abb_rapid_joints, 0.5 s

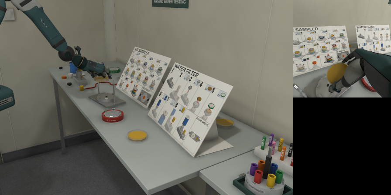R joints 37 21 128 -21 54, 518 -305 1017, 63 13 -77, 21 -98 0, 57, tips 15 -4 125, 15 92 126, 6 44 63. Torso joints 662. Base. Camera -614 -1083 1412, 85 39 -36, 41 -91 0
MoveAbsJ [37.5,20.6,128.2,-21.0,54.4], vmax, fine, tool0;
g_MoveTo 56.8;
Set_thumb [15.0,-3.6,124.7];
Set_index [14.6,92.5,125.8];
Set_middle [6.2,44.0,63.3];
Set_torso [662.4];
Set_base [0.0,0.0,0.0];

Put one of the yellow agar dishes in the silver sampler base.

MoveAbsJ [32.6,33.6,119.7,-25.2,54.1], vmax, fine, tool0;
g_MoveTo 42.1;
Set_thumb [15.2,6.1,126.0];
Set_index [15.1,83.0,126.4];
Set_middle [6.1,44.0,63.2];
